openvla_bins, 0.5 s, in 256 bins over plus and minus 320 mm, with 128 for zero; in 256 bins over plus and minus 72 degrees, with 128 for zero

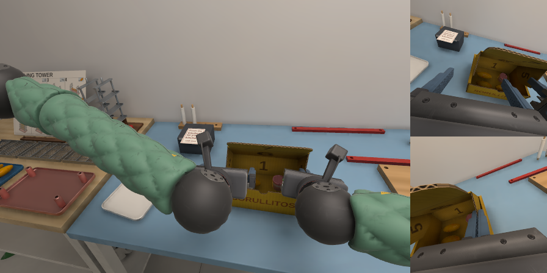R 242 92 526, 28 -12 95, 95 17 -26, 2. L 50 81 512, 27 -6 96, 96 4 -26, 108. Camera 1310, -9 -83 -55

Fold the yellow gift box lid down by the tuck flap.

128 128 128 128 128 128 1 127 113 112 114 150 180 251
